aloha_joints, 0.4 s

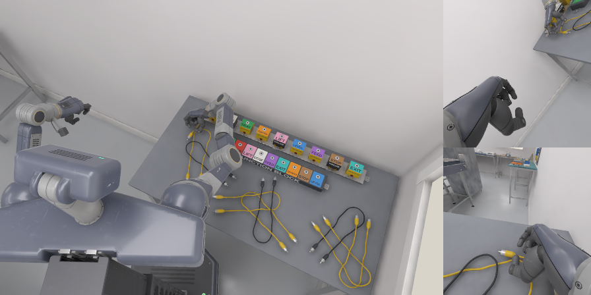R joints 19 61 -49 24 89 -81 -55, 588 -141 32, -40 29 -87, 58 81 0, 10, tips 17 29 106, 18 65 107, 6 44 74, -10 40 66, -22 40 59. L joints 59 53 -50 103 57 -86 -27, 524 287 227, 23 15 -96, -77 64 -9, 11, tips 18 -29 107, 18 -65 107, 6 -44 74, -10 -40 66, -21 -39 59. Torso joints 642. Base. Camera -174 -338 1236, 49 4 -87, 3 -100 -3
[1.035, 0.920, -0.869, 1.803, 0.992, -1.494, -0.472, 0.11, 0.018, -0.029, 0.107, 0.018, -0.065, 0.107, 0.006, -0.044, 0.074, -0.010, -0.040, 0.066, -0.021, -0.039, 0.059, 0.335, 1.064, -0.847, 0.414, 1.553, -1.410, -0.957, 0.10, 0.017, 0.029, 0.106, 0.018, 0.065, 0.107, 0.006, 0.044, 0.074, -0.010, 0.040, 0.066, -0.022, 0.040, 0.059, 0.642, 0.000, 0.000, 0.000]

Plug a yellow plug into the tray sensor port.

[1.036, 0.920, -0.869, 1.803, 0.992, -1.494, -0.472, 0.11, 0.018, -0.029, 0.107, 0.018, -0.065, 0.107, 0.006, -0.043, 0.075, -0.010, -0.040, 0.065, -0.021, -0.039, 0.059, 0.251, 1.060, -0.832, 0.264, 1.559, -1.421, -1.119, 0.11, 0.017, 0.029, 0.106, 0.018, 0.065, 0.107, 0.006, 0.044, 0.074, -0.010, 0.040, 0.066, -0.022, 0.040, 0.060, 0.642, 0.000, 0.000, 0.000]
